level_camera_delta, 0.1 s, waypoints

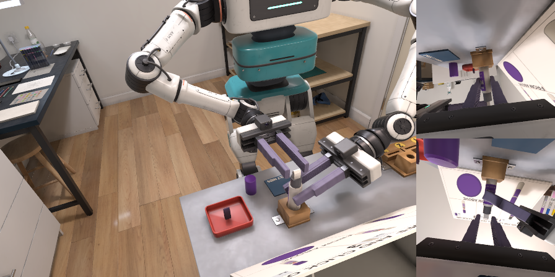R 125 391 397, 29 -1 -96, 96 0 29, 32. L 125 458 388, -89 33 -32, 34 0 -94, 27. Base. Camera 540, -9 59 80, 99 14 0

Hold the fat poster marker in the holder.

R496499510501500500518 L500500500500500501473 B500500500
